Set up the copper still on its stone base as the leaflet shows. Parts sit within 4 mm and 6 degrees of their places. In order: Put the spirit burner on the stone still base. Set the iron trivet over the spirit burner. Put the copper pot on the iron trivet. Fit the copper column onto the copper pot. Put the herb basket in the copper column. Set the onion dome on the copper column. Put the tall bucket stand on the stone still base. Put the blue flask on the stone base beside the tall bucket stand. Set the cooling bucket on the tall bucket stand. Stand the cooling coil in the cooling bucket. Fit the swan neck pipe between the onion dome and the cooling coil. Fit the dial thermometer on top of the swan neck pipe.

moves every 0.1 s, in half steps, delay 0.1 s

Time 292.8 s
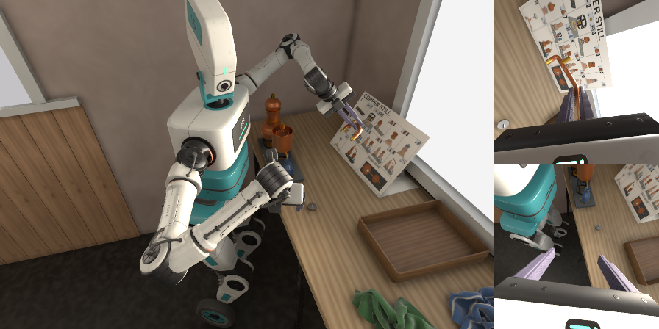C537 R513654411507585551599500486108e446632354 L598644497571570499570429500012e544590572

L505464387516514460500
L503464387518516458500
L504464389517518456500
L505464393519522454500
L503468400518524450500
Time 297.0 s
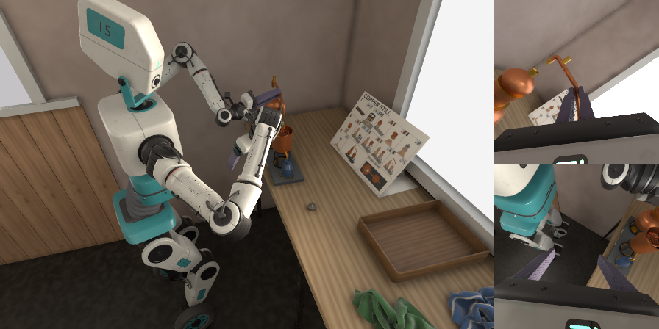C537 R488654469469585542580500560108e480632381 L528630553587487547510410457012e433589564

hold
hold
L499504498502502499500
L499510498
L499520498501502498500
L498528499
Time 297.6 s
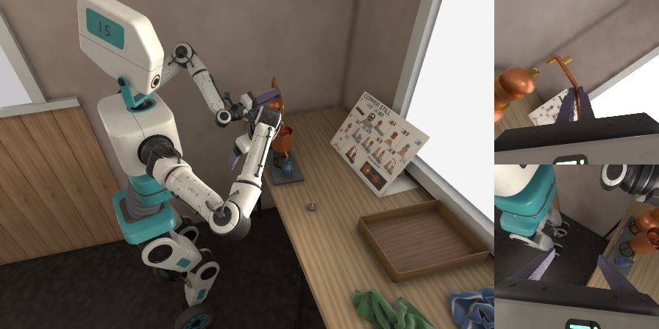C537 R487654469469585542580500560108e480632381 L527631553588486546509411456012e434591564

L498526499
L498518501
L498508501
L500504500
hold
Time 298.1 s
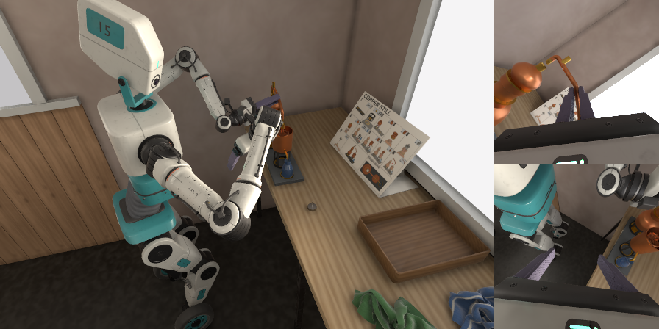C537 R487654469469585542580500560108e480632381 L527636552588485546508411456012e435594564

L500500500
hold
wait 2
L502502501502500499500
L502506501
L502510501
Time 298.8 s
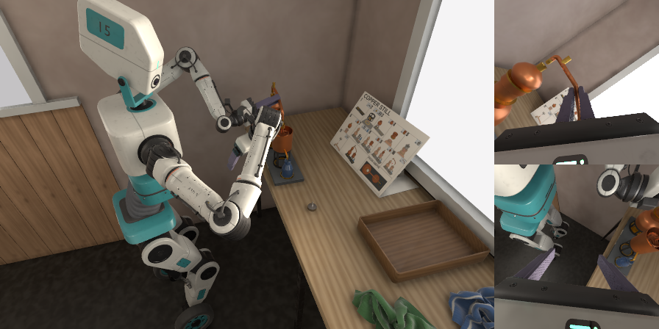C537 R487654469469585542580500560108e480632381 L527637553588485546508411455012e436594564

L500508500
L500508500
L500510500
L500510500
L500510500
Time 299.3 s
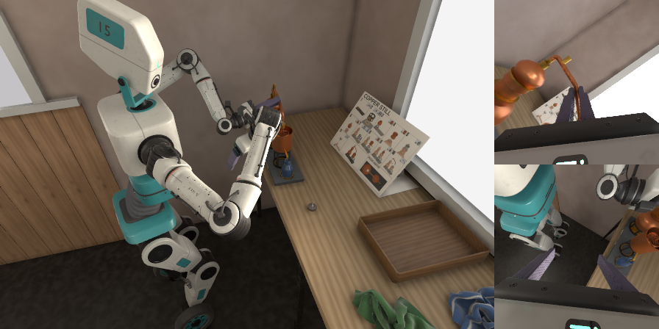C537 R487654469469585542580500560108e480632381 L527640553588485546508411455012e437596563

L500508500
L500508500
L500508500
L500508500
L500506500
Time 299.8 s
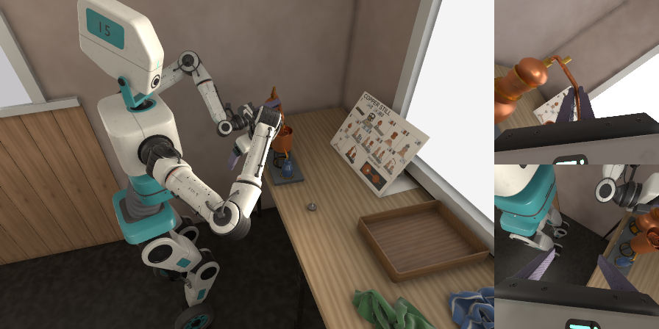C537 R487654469469585542580500560108e480632381 L527642553588485546508411455012e438598563

hold
hold
L500500500500500500515
hold
hold
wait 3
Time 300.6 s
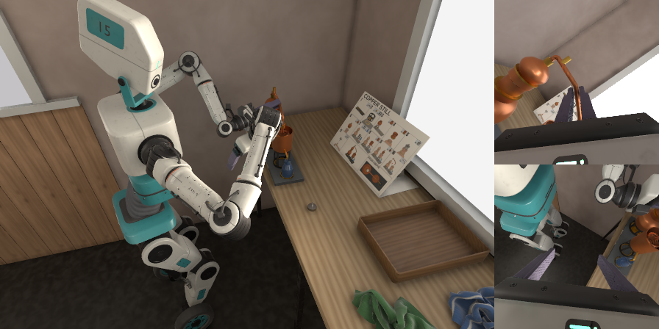C537 R487654469469585542580500560108e480632381 L527642553588484546508411455027e438598563

R504504501499500498460 L495502497
R513512503498500492460 L486502493
R530528504493500483460 L477504490
R549544506488500472463 L468502488
R564554506482498463500 L459498492497496503500
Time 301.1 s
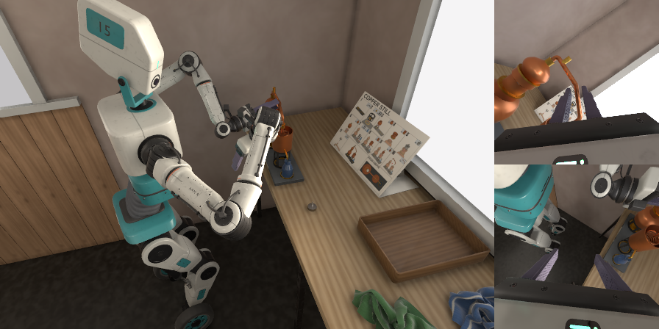C537 R492658470477589539580495560071e482633383 L523643551588485546508411455027e438597563

R574560507478496456500 L452488506494490508500
R578564506478494454500 L447476526491484515500e472456520
R580564506475490453500 L443464544488480518500e455430518
R580562504473486453500 L443452557487478520500e440424530
R579560502471484454500 L443448565487480520500e430436548
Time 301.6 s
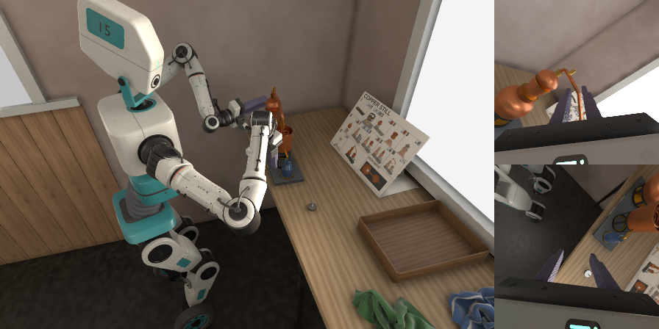C537 R513675472514597519570477568066e490640392 L509637557582498557523409464027e428584568

R575558501471484454500 L442446569488480518500
R570554500471482454500 L442446571488482516500
R565550497471480454500 L442446571490482515500
R559546497469480454500 L440446572491484515500
R552544494467482455500 L438446570491484513500
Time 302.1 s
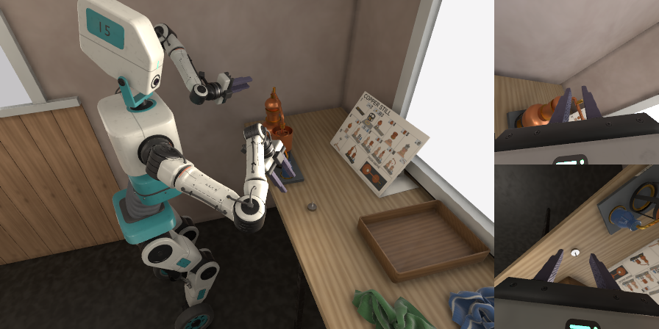C537 R532690472552586500545473585066e492647399 L493622576570518569542412480027e405572584

R546540494467484453500 L438446570490482511500
R541534491465486455500 L437448568492484510500
R534528489463488456500 L441452565494486510500
R526524489465490460500 L447458557498488507500
R522520490468494467500 L456464545499490502500
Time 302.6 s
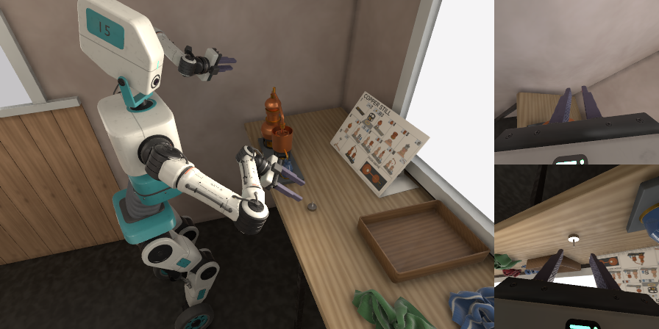C537 R543699470583555486524488596066e493656405 L476608594558530576553415493027e383571594

R518518491477498475500 L467474532498494501500
R513516494486498485500 L481484522500496500500
R507512496494500493500 L491492513
L497496505
R500500500500500500500 L498498501
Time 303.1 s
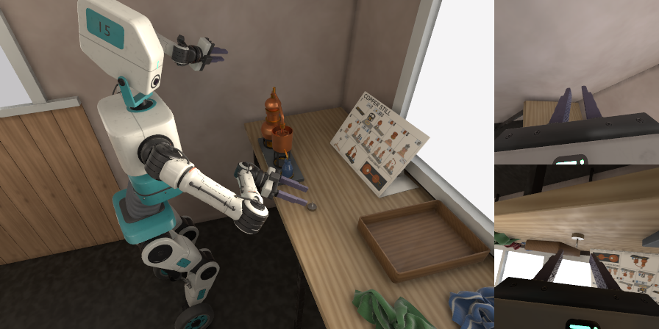C537 R547703468591538480521499598066e492660409 L470603600555531578554416496027e377572597

R500500500
hold
hold
R506508498
R512516497
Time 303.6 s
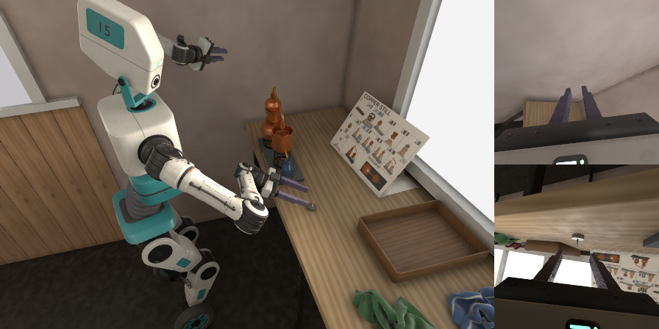C537 R547704468591538481521499598066e492660409 L469603600555531578554416496027e377572597

R521528494
R527538491498502501500e502502506
R527540491
R526536495
R516526498
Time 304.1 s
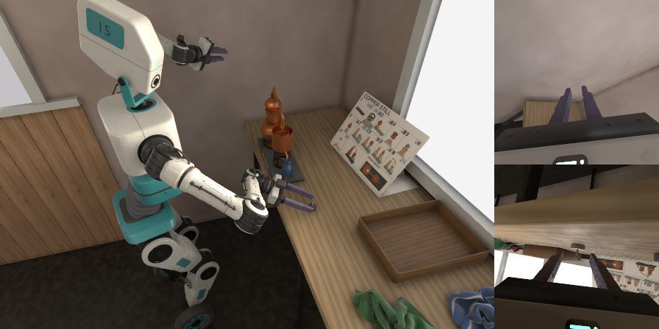C537 R554713466590537479522500597066e492661410 L470603600555531578554416496027e377572597

R510516497
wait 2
R500500500
R500500500500500500460
R500500500500500500460
R500500500500500500460
hold
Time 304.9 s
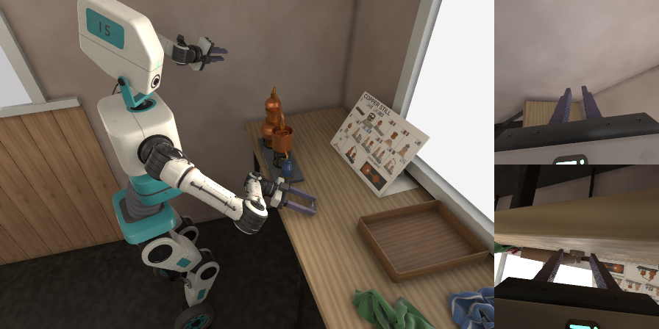C537 R555715466590538479522500598066e492662410 L469603600555531578554416496027e377572597

hold
R500500500500500500460
R500500500500500500490
R500500500500500500490
R500500500500500500490
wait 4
R500486500
R501468502502500499500
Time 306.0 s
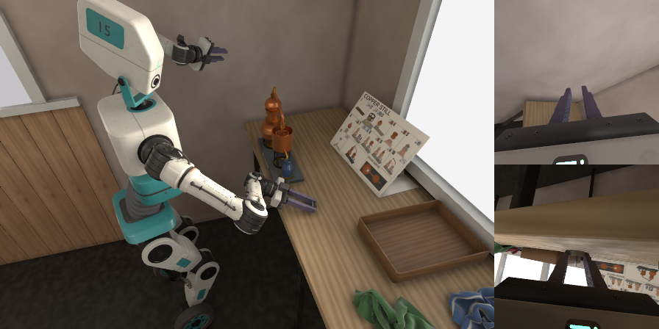C537 R555715466590538479522500598035e492662410 L470603600555531578554416496027e377572597

R500446508511500495500
R498430517522502490500
R499418533543506482500
R496412549560506476500
R494414557570504475500
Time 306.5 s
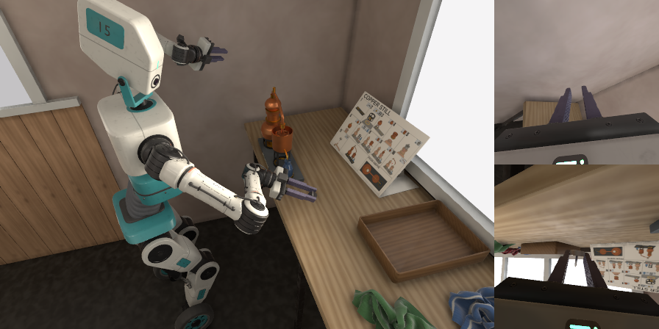C537 R555697471593533486523474594035e492659408 L469603600555531578554416496027e377572597

R492416562574502476500
R489416569575500480500e505506517
R488414573574498482500e509506525
R487414578573494487500
R484416579572492489500
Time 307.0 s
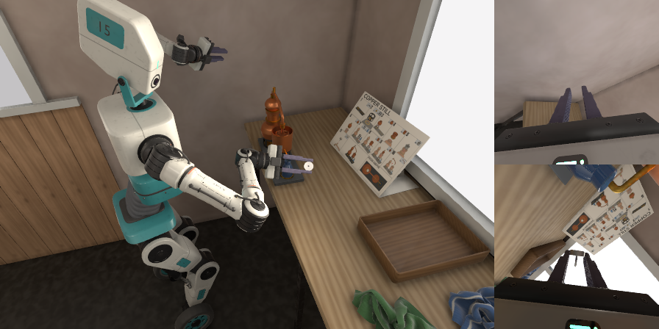C537 R552674490598519504514417553035e494661413 L469603600555531578554416496027e377572597

R480416582570492492500
R479416584571492494500
R479418584569490496500
R477420587569490496500e503518567
R474422590569488496500e501516574
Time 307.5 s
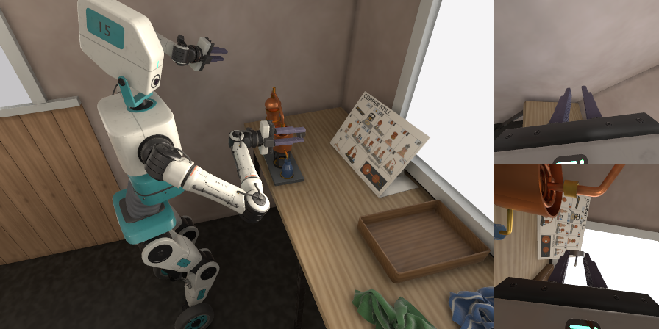C537 R546651512598506521508401490035e495667429 L469603600555531578554416496027e377572597

R472426590568486499500
R472430590566486501500
R472432590568484501500
R471436593568482501500e480512580
R468442591566482501500e477508578
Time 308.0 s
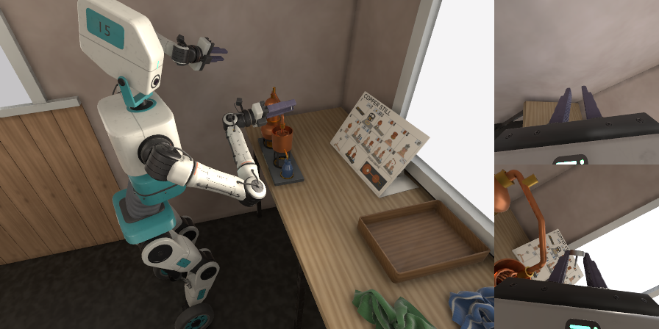C537 R539632537594489531514427433035e491671452 L469603600555531578554416496027e377572597

R468448589566480501500e472506576
R468454589565476502500e469506570
R470462589563474502500e467504564
R471472584559476503500e468500560
R473488578548478502500
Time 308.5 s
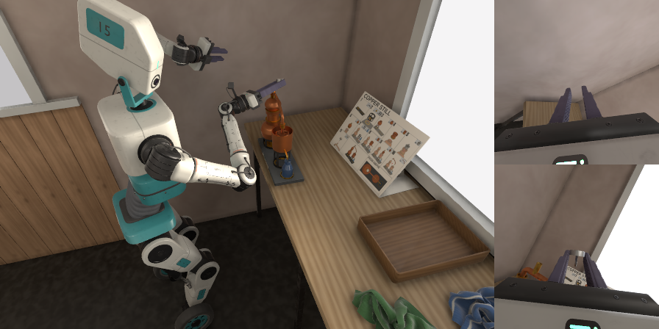C537 R530619562588470537532479408035e482672472 L469603600555531578554416496027e377572597

R476502566535482501500
R486520541519490501500
R494530516506496500500
R499532502502498499500
R500528500
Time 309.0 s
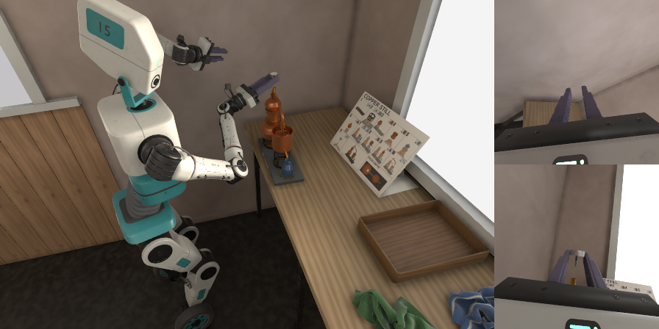C537 R526622574584462538541500409035e477674477 L469603600555531578554416496027e377572597

R500518500
hold
R502500499
hold
hold
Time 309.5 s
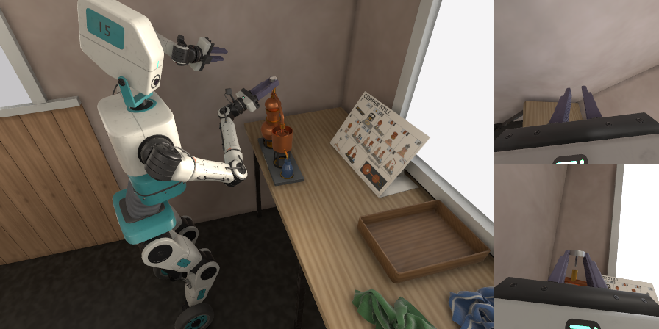C537 R526625574584462538542500409035e477675477 L469603600555531578554416496027e377572597

hold
R500502500
R500506500
R502510499
R501510498
R500510500
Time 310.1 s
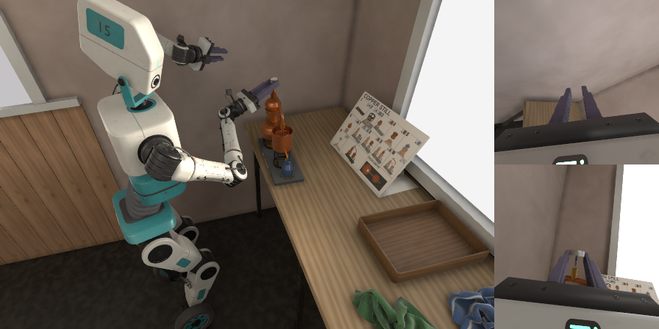C537 R526627573584462538542500409035e476675476 L470603600555531578554416496027e377572597

R500508500
R500510500
R500510500
R500510500
R500510500
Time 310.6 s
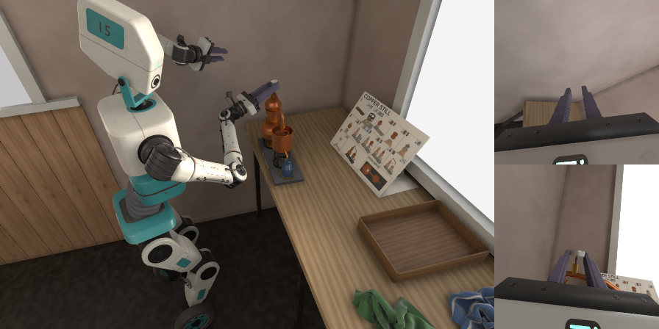C537 R526630573584462538542500409035e476676476 L470603600555531578554416496027e377572597

R500510500
R500510500
R500508500
hold
hold
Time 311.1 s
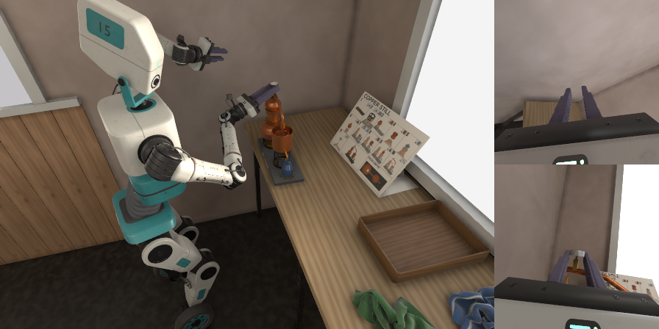C537 R526632573584462538542500409035e475677475 L469603600555531578554416496027e377572597

hold
R500500500500500500516
hold
hold
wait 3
R493504498
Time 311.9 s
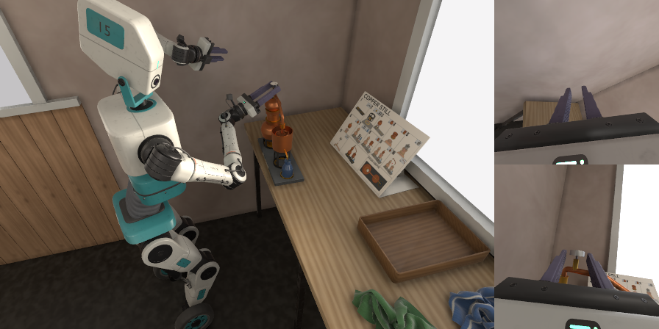C537 R526632573584462538542500409051e475677475 L469603600555531578554416496027e377572597

R481510491e498506492
R460516482500500500529e492516486
R437524471e482530480
R420524465e476536479
R419512466e473530484
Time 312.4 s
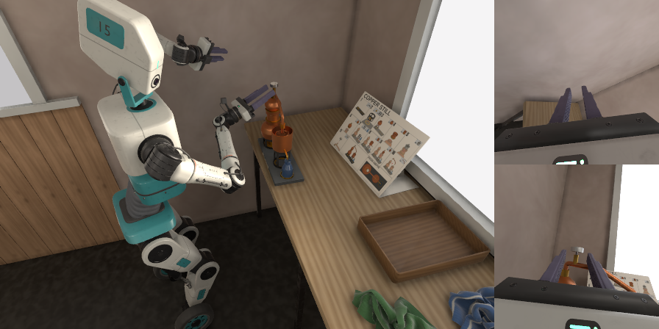C537 R515636568584462539542500409073e472683471 L470603600555531578554416496027e377573597

R433502472e477522492
R453498479e484514496
R474498488
R491498496
hold
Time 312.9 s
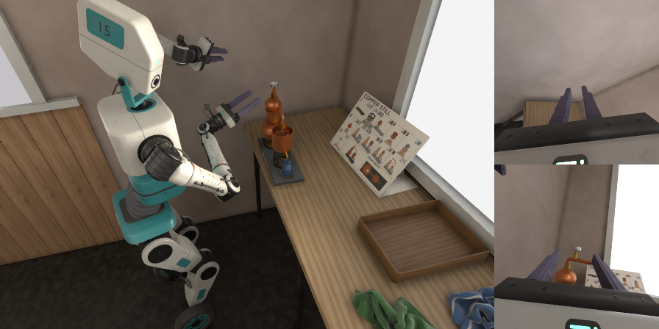C537 R502637562584462539542500409080e468686469 L469603600555531578554416496027e377572597

hold
R500500500
hold
hold
hold
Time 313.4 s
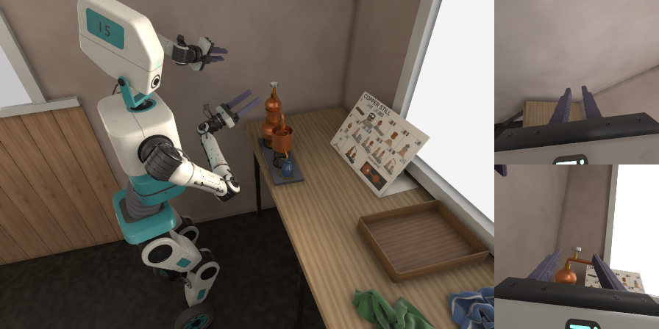C537 R502637563584462538542500409080e468686469 L469603600555531578554416496027e377572597

hold
hold
hold
hold
hold
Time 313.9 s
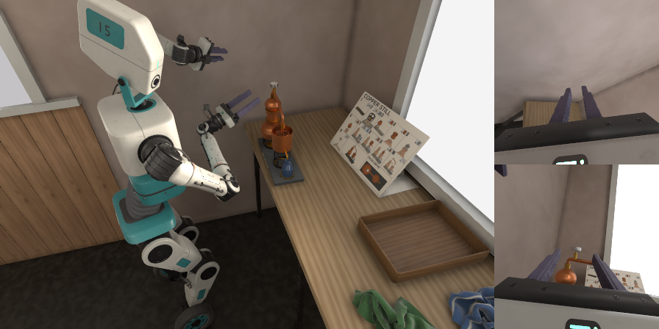C537 R502637563584462538542500409080e468686469 L469603600555531578554416496027e377572597

done
